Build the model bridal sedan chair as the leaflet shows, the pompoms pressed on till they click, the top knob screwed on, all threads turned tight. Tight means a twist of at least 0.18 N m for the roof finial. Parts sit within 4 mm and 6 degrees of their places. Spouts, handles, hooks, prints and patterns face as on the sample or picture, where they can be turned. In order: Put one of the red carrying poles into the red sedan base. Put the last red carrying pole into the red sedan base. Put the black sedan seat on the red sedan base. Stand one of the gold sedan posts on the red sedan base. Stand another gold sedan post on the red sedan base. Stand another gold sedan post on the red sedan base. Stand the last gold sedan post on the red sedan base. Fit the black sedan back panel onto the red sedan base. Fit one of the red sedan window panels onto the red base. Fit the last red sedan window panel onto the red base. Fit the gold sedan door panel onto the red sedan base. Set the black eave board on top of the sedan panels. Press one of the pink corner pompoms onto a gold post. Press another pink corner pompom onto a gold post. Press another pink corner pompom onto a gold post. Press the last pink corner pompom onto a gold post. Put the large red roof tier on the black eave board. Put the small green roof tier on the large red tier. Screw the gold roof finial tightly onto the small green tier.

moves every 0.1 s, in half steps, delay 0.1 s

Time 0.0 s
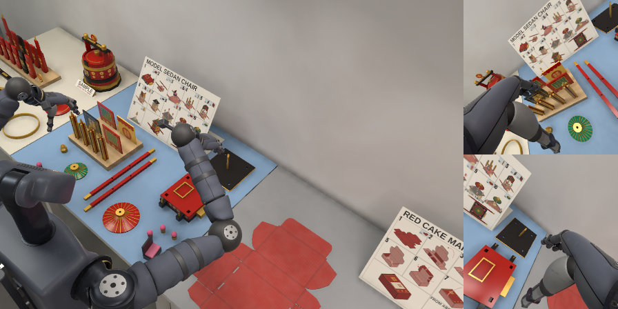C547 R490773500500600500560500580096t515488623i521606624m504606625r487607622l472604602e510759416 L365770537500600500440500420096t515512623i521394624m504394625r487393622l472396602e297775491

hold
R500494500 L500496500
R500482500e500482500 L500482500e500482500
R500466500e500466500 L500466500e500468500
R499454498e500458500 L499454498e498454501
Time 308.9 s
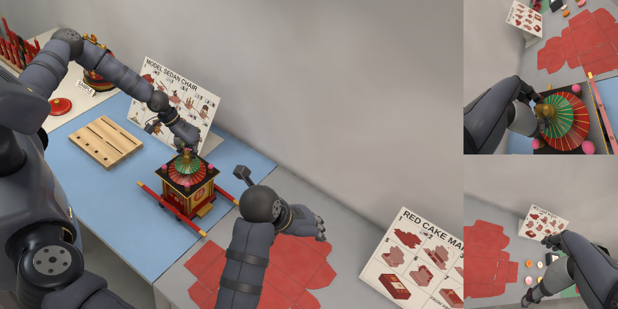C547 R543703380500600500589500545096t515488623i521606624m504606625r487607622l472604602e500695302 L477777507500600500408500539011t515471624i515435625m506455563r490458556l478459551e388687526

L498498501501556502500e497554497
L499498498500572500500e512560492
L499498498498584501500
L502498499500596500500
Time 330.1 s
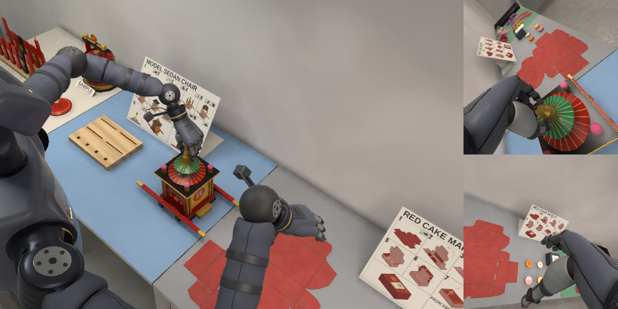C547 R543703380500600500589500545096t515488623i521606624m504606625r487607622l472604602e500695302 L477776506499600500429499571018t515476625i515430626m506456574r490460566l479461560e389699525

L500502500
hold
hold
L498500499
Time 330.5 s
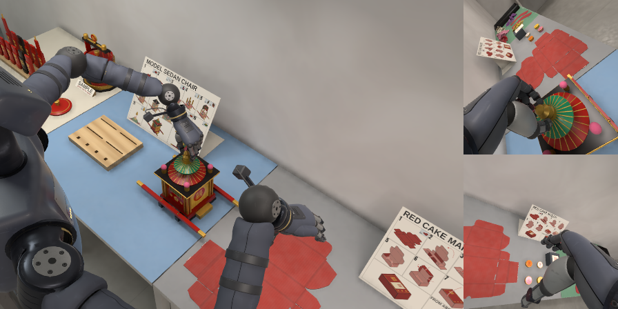C547 R543703380500600500589500545096t515488623i521606624m504606625r487607622l472604602e500695302 L477777506499600500429499571018t515476625i515430626m506457574r490460566l479461560e389699525

L498500499
hold
Lt500494500i500506500
hold
L499500502t500494500i501506500
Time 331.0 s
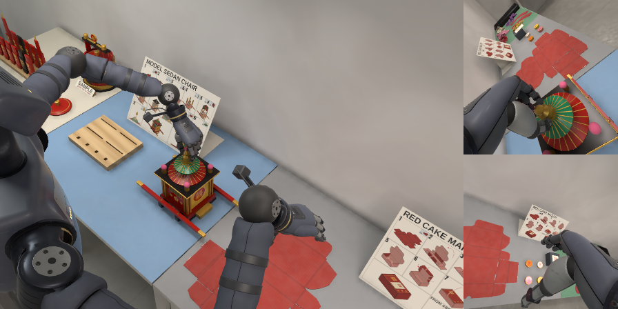C547 R543703380500600500589500545096t515488623i521606624m504606625r487607622l472604602e500695302 L476777506499600500429499571014t515473625i515433626m506456574r490460566l479461560e389699525

Lt500496499i501505499
L500500500t501487496i502513496m500500498r500500498l500499498
Lt502479493i503522492m500500497r500500497l501500497
Lt502476491i504524491m500500497r500500497l501500497
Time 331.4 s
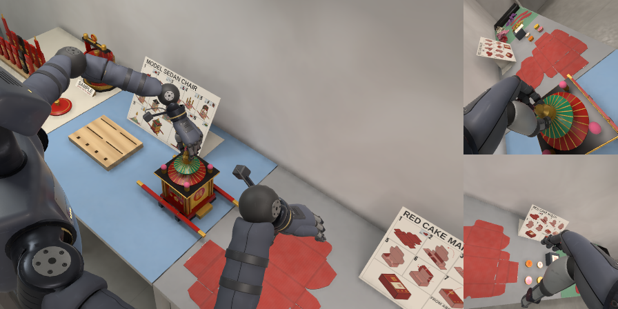C547 R543703380500600500589500545096t515488623i521606624m504606625r487607622l472604602e500695302 L476777506499600500429499571011t515471624i515435625m506456573r490460564l479461558e389699525

Lm500500497r500500497l501499497
Lm500500497r500500497l501500498
Lt502477492m500500497r500500497l500500498
Li502524491m500500497r500500497l500500498
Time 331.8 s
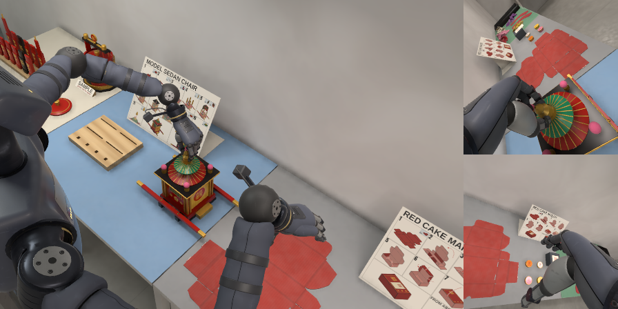C547 R543703380500600500589500545096t515488623i521606624m504606625r487607622l472604602e500695302 L476777507499600500429500571010t516471624i517435626m506456569r490460560l479461555e389699525

hold
Lm500500497r500499498l500499498
hold
Lm500500497r499499498
hold
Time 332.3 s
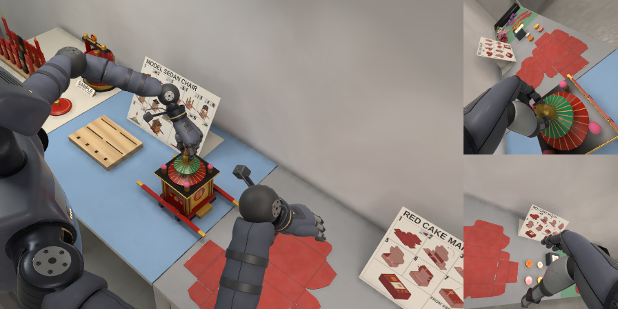C547 R543703380500600500589500545096t515488623i521606624m504606625r487607622l472604602e500695302 L476777506499600500429499571010t515471624i516436625m506456565r490459557l479459552e389699525

Lt503477492m500499498r500499499l500499499
hold
hold
L500498500500534500500r499499499
L500498500500562500500e545510489
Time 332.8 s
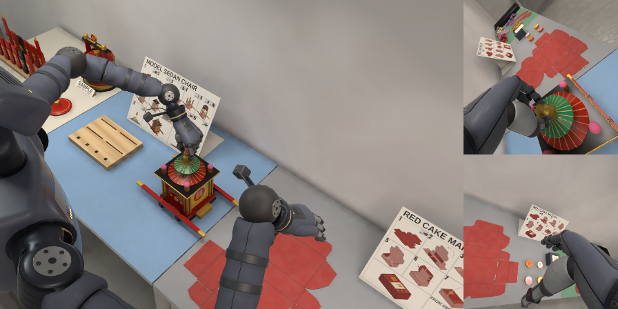C547 R542703380500600500589500545096t515488623i521606624m504606625r487607622l472604602e500695302 L476777507499600500437499578011t517471624i516436625m506455563r490458556l478458551e391700525

L501498498500544500500
hold
L499498498500502500500t496477492r500499500
hold
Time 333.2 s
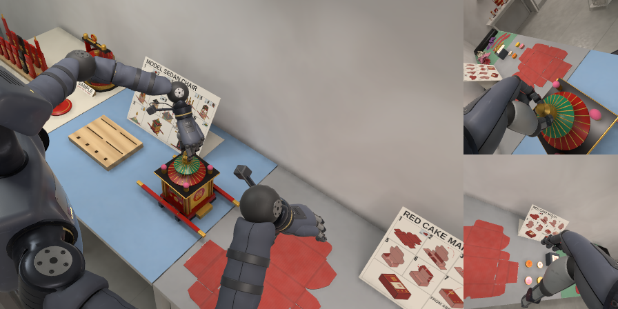C547 R543703380500600500589500545096t515488623i521606624m504606625r487607622l472604602e500695302 L477777506499600500453500588010t521471624i516436625m506455563r490457556l478458551e395701524

hold
hold
L500498500501532502500
L500498500501558502500
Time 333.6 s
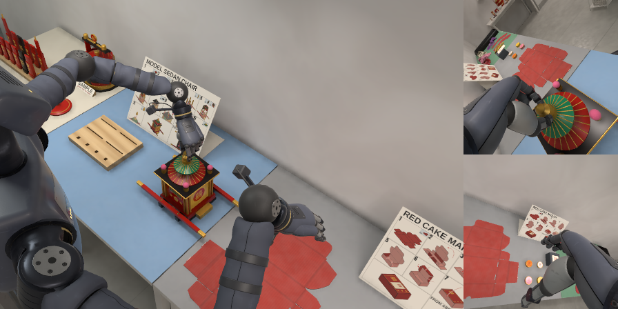C547 R542703380500600500589500545096t515488623i521606624m504606625r487607622l472604602e500695302 L476777507499600500461500592010t521470624i515436625m506455563r490457556l478458551e398702523

L501498498500544500500t494477492
hold
Lt489478492
hold
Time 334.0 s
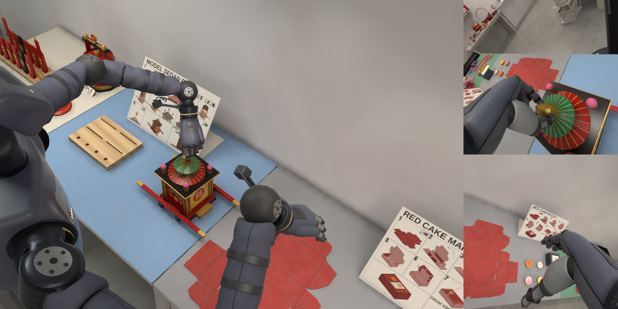C547 R543703380500600500589500545096t515488623i521606624m504606625r487607622l472604602e500695302 L477777506499600500479500598009t523470624i515436625m506455562r490457556l478458551e402703522

hold
hold
L499498502t494489497i502513496
L499500504500500500500t501500500i500500501
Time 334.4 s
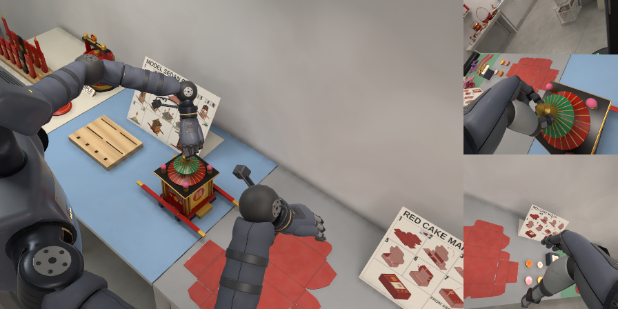C547 R543703380500600500589500545096t515488623i521606624m504606625r487607622l472604602e500695302 L477777507499600500479500598010t522470624i515436625m506455563r490457556l478458551e402703522

L499500504t500501500i500499500
Lt500503500i500498500
Lt499504500i500497499
Lt497508500i500493499m500500502r500501502l500501501
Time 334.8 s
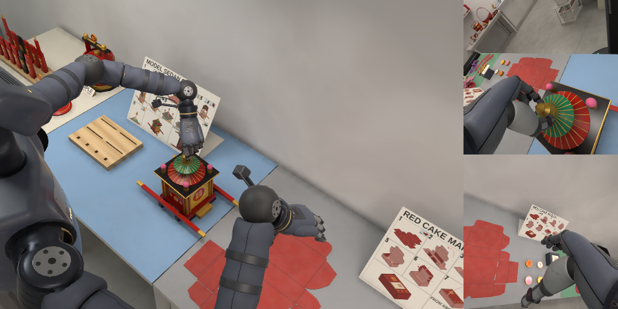C547 R543703380500600500589500545096t515488623i521606624m504606625r487607622l472604602e500695302 L477777507499600500479500598015t523473624i515432626m506455563r490457556l478458551e403703522

Lt495508500i500491499m500501507r500500504l500501504
Lt495506500i501494500m500501509r500501504l500501503
Lt496503500m500501507r500501503l501501505
L498496501t497501500i500501500m500500504r500503504l500500503
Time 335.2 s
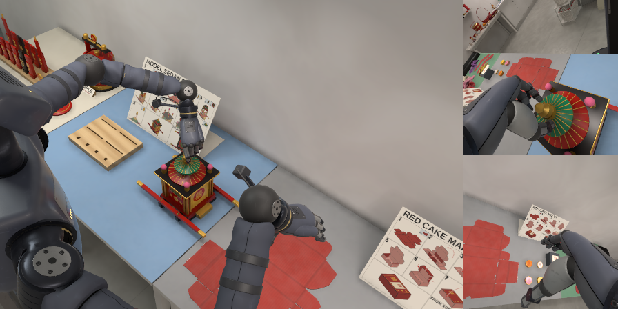C547 R543703380500600500589500545096t515488623i521606624m504606625r487607622l472604602e500695302 L477777507499600500479500598026t517481624i515424625m506457571r490458561l478460555e403703522

L498480501t498501500m500500502r500502504l500500503
L500462500m500500502e491474507
L500452500r500500502
L498450499l501500501
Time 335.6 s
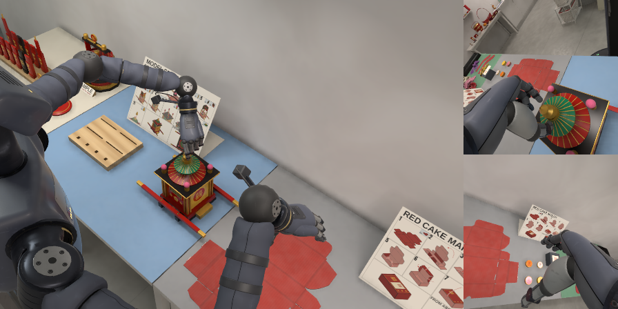C547 R543703380500600500589500545096t515488623i521606624m504606625r487607622l472604602e500695302 L476770507500600500479500598026t515482624i515425625m506457574r490460565l478460558e401699523

L485446492
L471442485l501501501
L449446475r500500501
L428452466
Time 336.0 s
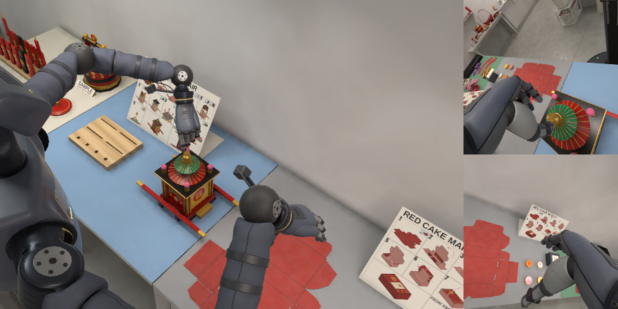C547 R543703380500600500589500545096t515488623i521606624m504606625r487607622l472604602e500695302 L470758504500600500479500598026t515482624i515425625m506457574r490460566l479461559e392694525

L421456464e422474511
L426462465
L441470469
L459480478
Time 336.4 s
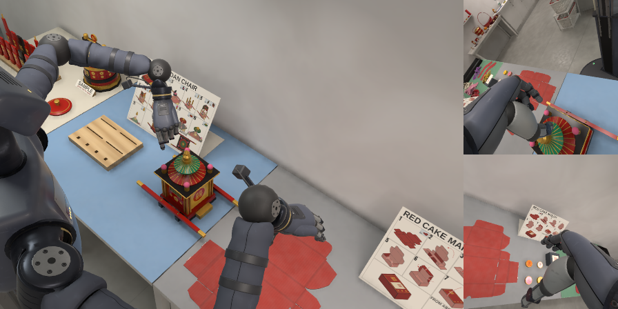C547 R542703380500600500589500545096t515488623i521606624m504606625r487607622l472604602e500695302 L455749496500600501479499598026t515482624i515425625m506457574r490460566l479461559e376689527

L480490489
hold
hold
hold
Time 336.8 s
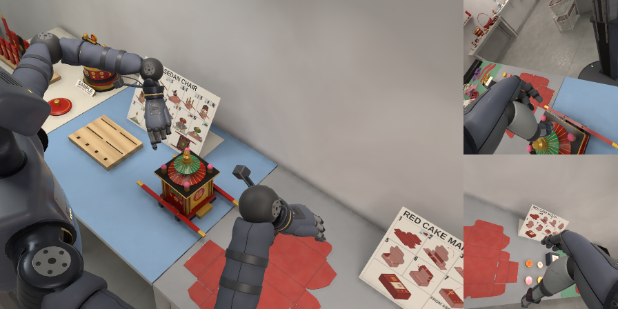C547 R543703380500600500589500545096t515488623i521606624m504606625r487607622l472604602e500695302 L452748495500600500479500598026t515482624i515425625m506457574r490460566l479461559e374689527

hold
hold
hold
hold
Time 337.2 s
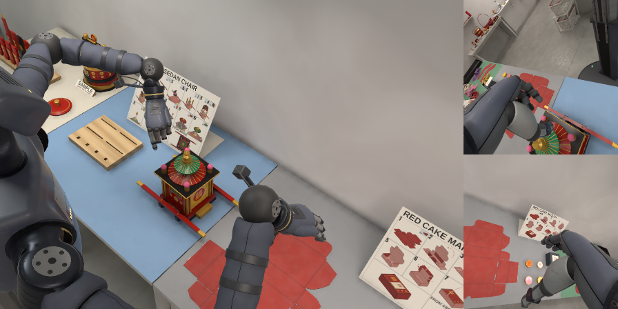C547 R543703380500600500589500545096t515488623i521606624m504606625r487607622l472604602e500695302 L452748495499600500479500598026t515482624i515425625m506457574r490460566l479461559e374689527

hold
hold
hold
hold
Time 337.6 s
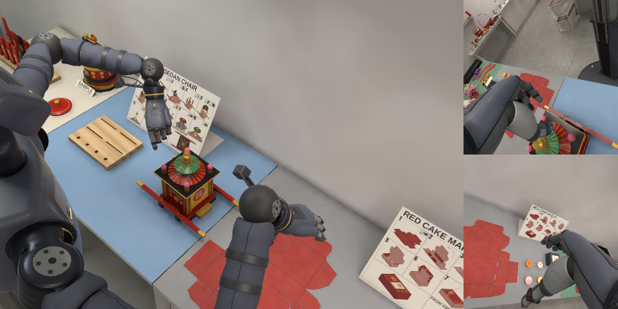C547 R543703380500600500589500545096t515488623i521606624m504606625r487607622l472604602e500695302 L452748495499600500479500598026t515482624i515425625m506457574r490460566l479461559e374689527

done
